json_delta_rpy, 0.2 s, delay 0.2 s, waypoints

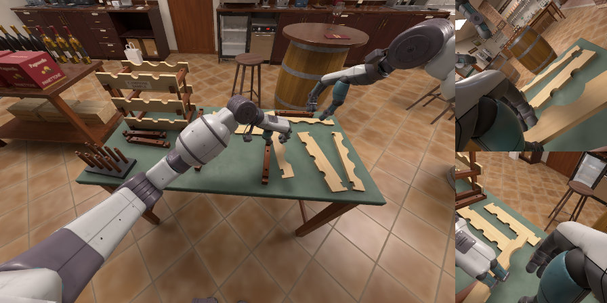R 700 -276 263, -18 18 -97, 94 33 -11, 41, tips 21 28 153, 30 89 155, 6 91 154. L 704 -171 103, 24 -24 -94, -11 96 -28, 25, tips 21 -32 153, 30 -77 154, 7 -78 155. Base. Head 5 50. Camera 211 7 592, 64 5 -77, 8 -100 0

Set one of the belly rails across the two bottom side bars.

{"right": {"position": {"x": 15.8, "y": 51.5, "z": -10.0}, "rotation": {"roll": 4.2, "pitch": 9.2, "yaw": -14.6}, "grip": 0.36, "thumb": {"thumb_x": -0.7, "thumb_y": -2.1, "thumb_z": 0.2}, "index": {"index_x": 0.0, "index_y": 1.0, "index_z": 0.0}, "middle": {"middle_x": 0.0, "middle_y": -1.3, "middle_z": 0.0}}, "left": {"position": {"x": 4.1, "y": 70.6, "z": 30.0}, "rotation": {"roll": -12.4, "pitch": -9.9, "yaw": 8.6}, "grip": 0.09, "thumb": {"thumb_x": 2.7, "thumb_y": -29.4, "thumb_z": -8.7}, "index": {"index_x": -0.5, "index_y": 16.1, "index_z": -5.6}, "middle": {"middle_x": -0.5, "middle_y": 9.8, "middle_z": -3.5}}, "base": {"forward": -0.1, "left": -0.2, "turn_left": 0.0}, "head": {"pan": -0.8, "tilt": -0.6}}
